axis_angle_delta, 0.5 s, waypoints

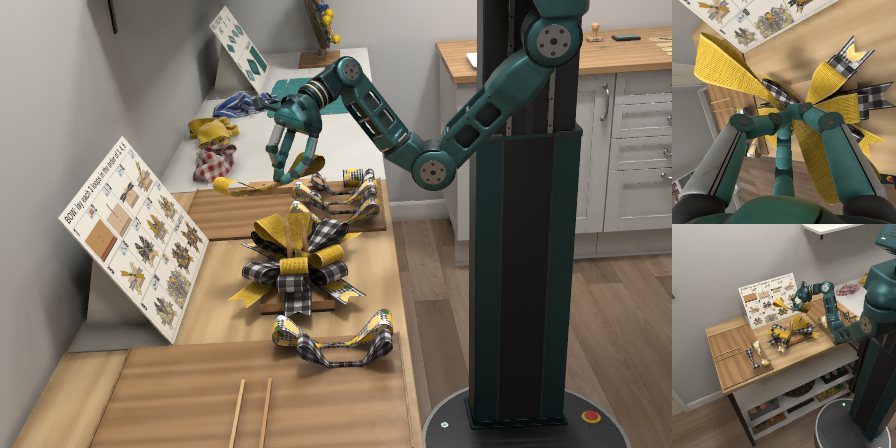R 152 -532 1080, 40 -38 -83, -54 63 -55, 0, tips 0 1 147, 10 6 154, -11 6 153. Base. Camera 1574 -379 1633, -90 -3 -42, 0 100 -7

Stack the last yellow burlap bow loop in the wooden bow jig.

position: 2.4 3.4 -3.8; rotation: -0.10 0.22 0.97 8.3; gripper: 1.8; thumb: 0.0 1.0 -0.7; index: -2.8 -1.6 -2.2; middle: 2.8 -1.6 -2.1
base: 0.0 0.0 0.0
